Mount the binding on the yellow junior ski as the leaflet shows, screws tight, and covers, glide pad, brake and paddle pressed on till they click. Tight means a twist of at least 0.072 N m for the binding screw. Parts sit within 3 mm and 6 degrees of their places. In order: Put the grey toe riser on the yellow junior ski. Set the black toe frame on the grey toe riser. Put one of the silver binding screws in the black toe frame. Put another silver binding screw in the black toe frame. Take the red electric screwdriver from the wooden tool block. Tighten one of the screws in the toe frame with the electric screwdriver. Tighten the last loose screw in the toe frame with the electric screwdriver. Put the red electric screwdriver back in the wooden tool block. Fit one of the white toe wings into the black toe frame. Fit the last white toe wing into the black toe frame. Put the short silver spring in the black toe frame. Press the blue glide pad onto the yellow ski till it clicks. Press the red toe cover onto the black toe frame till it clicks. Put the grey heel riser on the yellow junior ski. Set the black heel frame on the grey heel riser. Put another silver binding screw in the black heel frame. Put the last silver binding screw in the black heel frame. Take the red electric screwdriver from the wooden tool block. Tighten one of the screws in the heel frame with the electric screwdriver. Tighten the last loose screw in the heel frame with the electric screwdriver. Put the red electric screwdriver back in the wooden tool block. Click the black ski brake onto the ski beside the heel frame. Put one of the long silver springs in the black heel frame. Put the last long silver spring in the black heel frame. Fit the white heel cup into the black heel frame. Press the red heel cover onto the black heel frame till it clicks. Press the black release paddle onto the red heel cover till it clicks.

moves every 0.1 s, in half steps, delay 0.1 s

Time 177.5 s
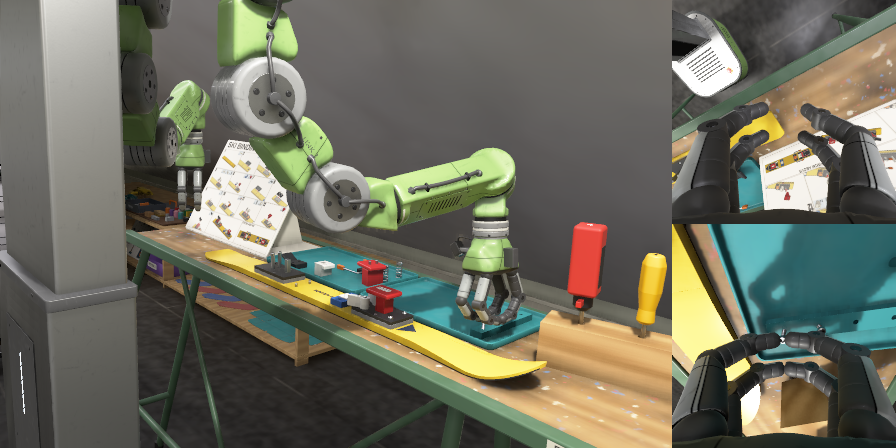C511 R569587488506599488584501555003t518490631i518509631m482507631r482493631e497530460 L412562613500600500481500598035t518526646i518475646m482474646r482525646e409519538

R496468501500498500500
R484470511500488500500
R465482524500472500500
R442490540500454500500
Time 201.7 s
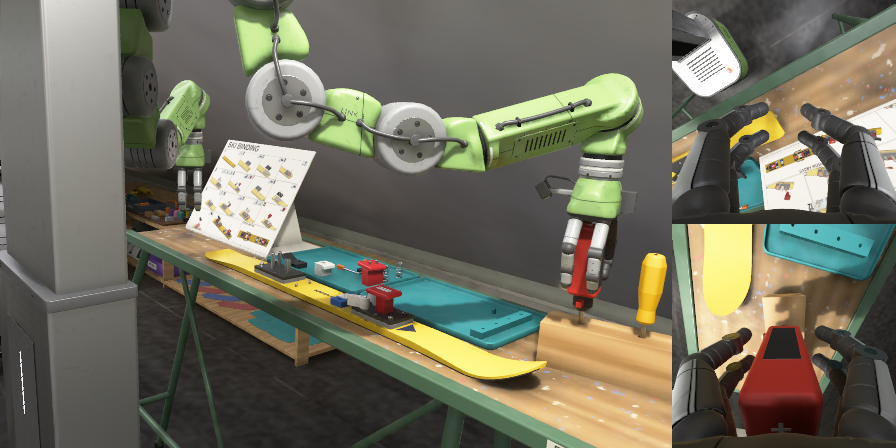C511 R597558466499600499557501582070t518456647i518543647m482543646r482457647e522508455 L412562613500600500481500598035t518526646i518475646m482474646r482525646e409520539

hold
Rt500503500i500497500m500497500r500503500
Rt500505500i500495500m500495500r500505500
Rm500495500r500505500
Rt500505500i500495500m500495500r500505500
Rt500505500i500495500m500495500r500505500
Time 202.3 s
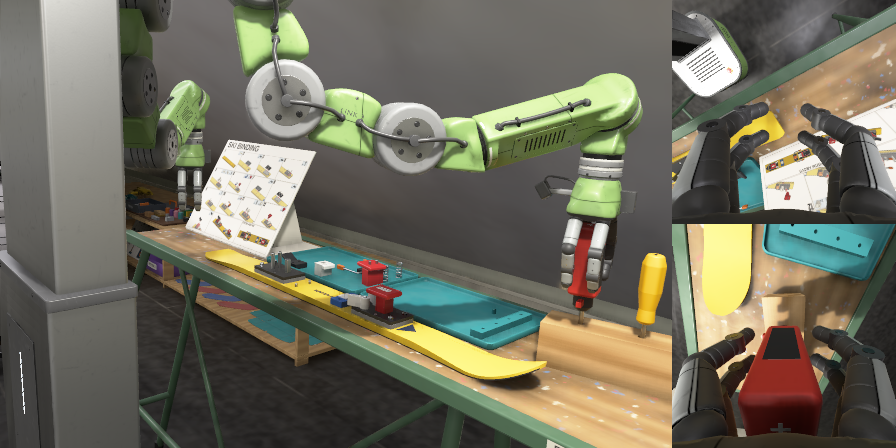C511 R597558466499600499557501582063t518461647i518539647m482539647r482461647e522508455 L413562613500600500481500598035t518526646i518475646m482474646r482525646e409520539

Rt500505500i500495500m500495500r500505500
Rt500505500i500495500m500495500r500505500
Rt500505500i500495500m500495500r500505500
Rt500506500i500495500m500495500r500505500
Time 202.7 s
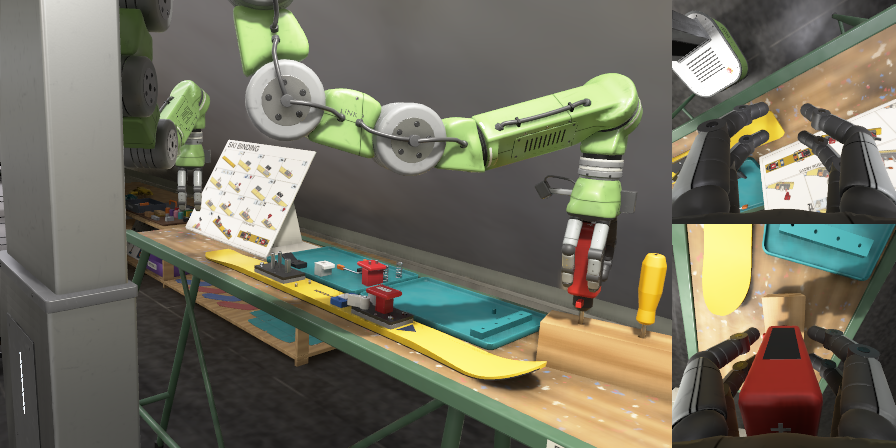C511 R597558466499600499557501582052t518466647i518534647m482534647r482466647e522508455 L413562613500600500481500598035t518526646i518475646m482474646r482525646e409520539

Rt500506500i500495500m500495500r500505500
Rt500506500i500495500m500495500r500505500
Rt500506500i500495500m500495500r500505500
Rt500501500i500499500m500499500r500505500
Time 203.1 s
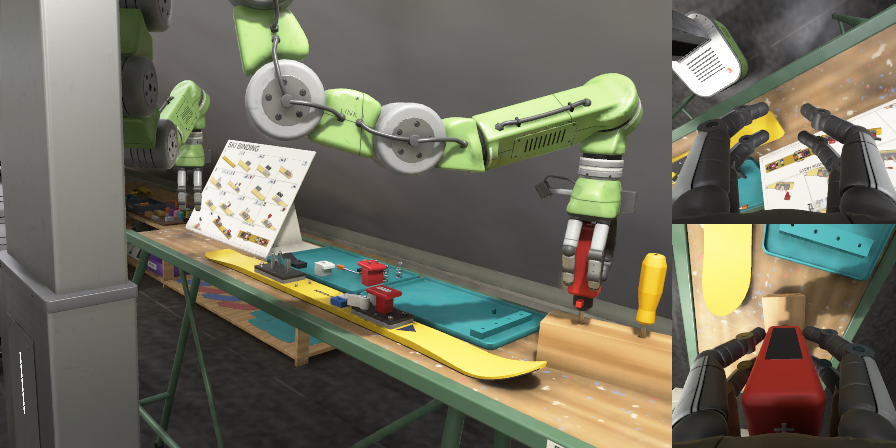C511 R597558466499600499557501582040t518473647i518529647m482529647r482472647e522508455 L413562613500600500481500598035t518526646i518475646m482474646r482525646e409520539

Rt500508497i500489497m500490497r500510497
Rt500522491i500469487m500469488r500529488
Rt500534483i500453474m500453475r500544475
R498496500t500537481i500449470m500450471r500548472
R498490500
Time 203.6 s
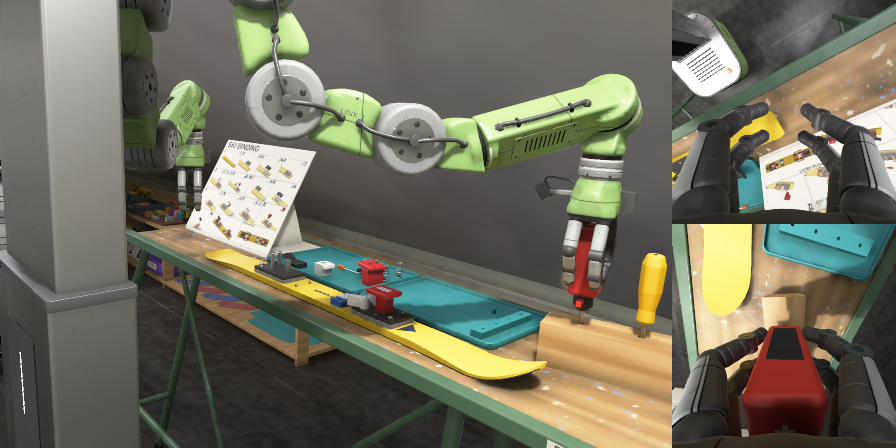C511 R597558466499600499557501582035t518476646i518527646m482526646r482475646e522508455 L413562613500600500481500598035t518526646i518475646m482474646r482525646e409520539

R498484500t500535482
R498478500
R498476500
R496468499
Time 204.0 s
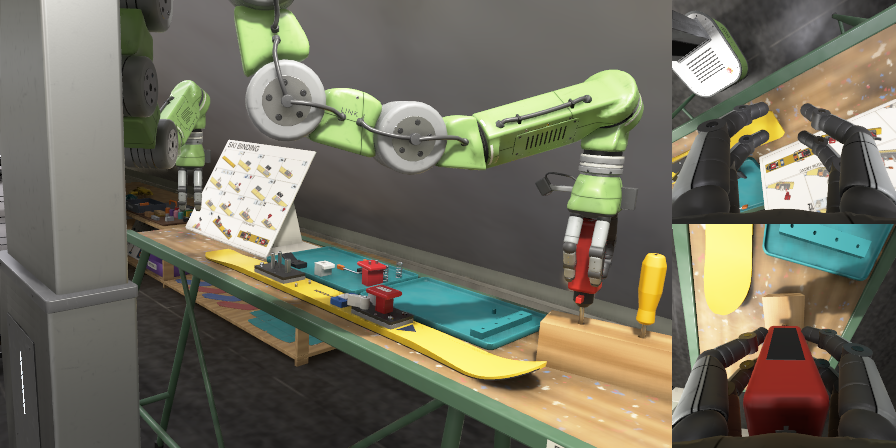C511 R597556466499600499557501582035t519476646i518527646m482526646r482475646e522507455 L413562613500600500481500598035t518526646i518475646m482474646r482525646e409520538

R496456497
R498434500
R493418505
R462422527500498500500e478450510 Le500502502
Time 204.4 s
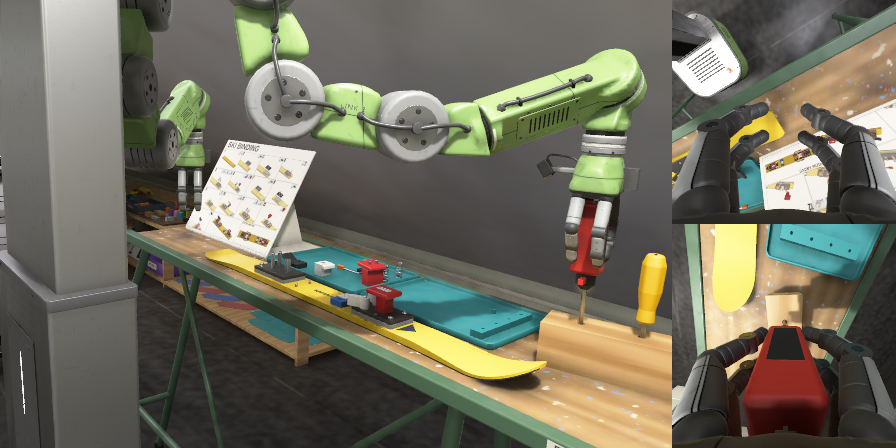C511 R597547466499600500557501582035t519476646i518527646m482526646r482475646e523503455 L413562613500600500481500598035t518526646i518475646m482474646r482525646e409520538

R427440551500496502500
R401468571500494502500
R394494578500494502500
R391504579500494502500
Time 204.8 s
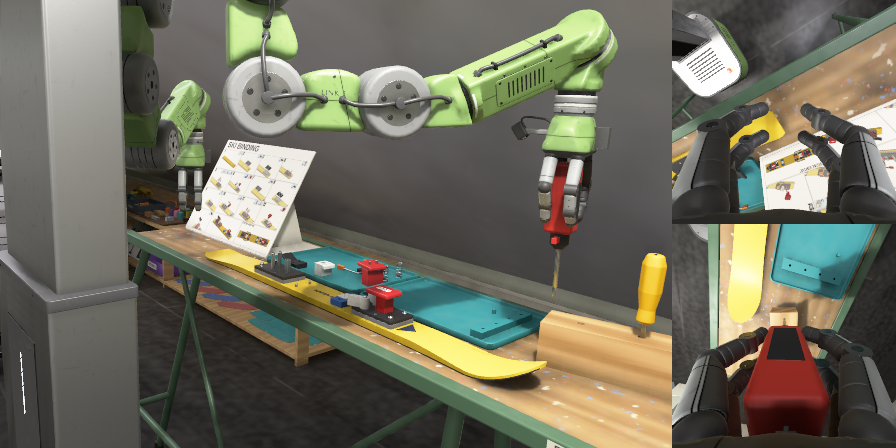C511 R585535475500600500555500583035t519476646i518527646m482526646r482475646e514497457 L413562613500600500481500598035t518526646i518475646m482474646r482525646e409520539

R393506580500494502500
R393506580500494502500
R393506580502494502500
R392504577502494502500
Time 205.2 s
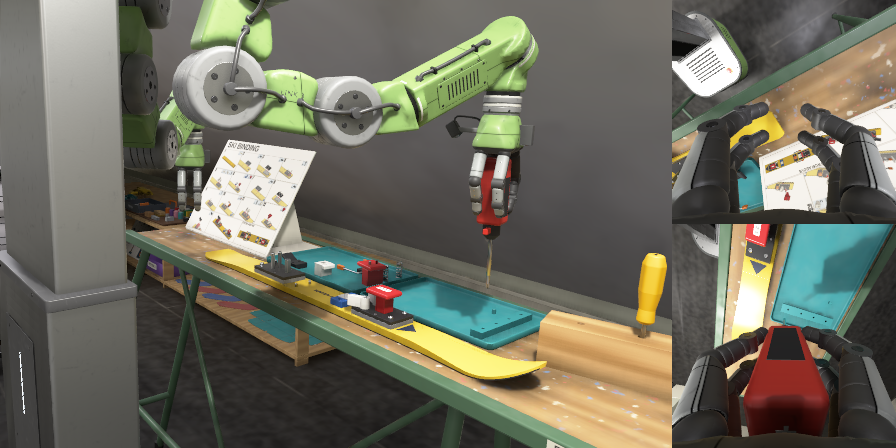C511 R563537492500600499552501586035t519476646i518527646m482526646r482475646e498501460 L412562613500600500481500598035t518526646i518475646m482474646r482525646e409520539

R392504577500494502500
R391502579500494502500
R391504579502494502500
R392502577502494502500
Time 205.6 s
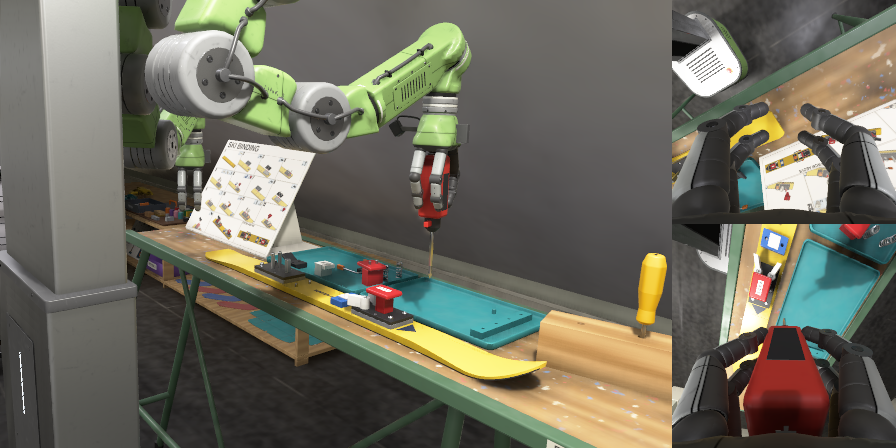C511 R541538508500600499548501588035t519476646i518527646m482526646r482475646e488503460 L412562613500600500481500598035t518526646i518475646m482474646r482525646e410520539

R392504577502494502500
R394502578502494502500
R394502578502494502500
R392502577502494502500
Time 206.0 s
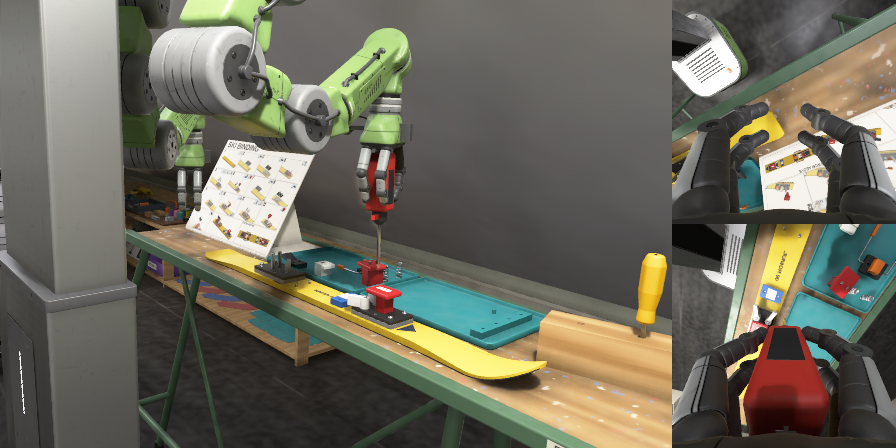C511 R519539525500600499544501590035t519476646i518527646m482526646r482475646e483503463 L412562613500600500481500598035t518526646i518475646m482474646r482525646e410520539

R392502577502494502500
R392500577502494502500
R392500577502492502500e480494553 Le500502500
R392500577502492500500e475490558
